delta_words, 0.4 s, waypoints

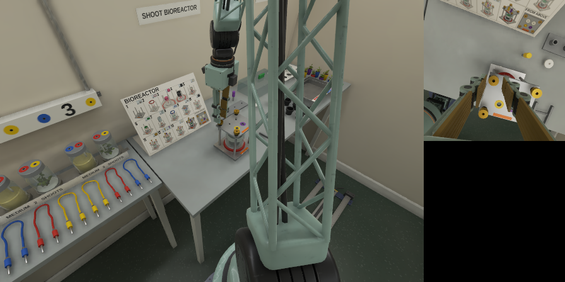R 39 531 721, 0 100 0, 58 0 81, 40. Base. Camera 738, 0 69 72, 100 0 0

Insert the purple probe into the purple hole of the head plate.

R right 17 up 17 away 65 ccw 1 B500500500
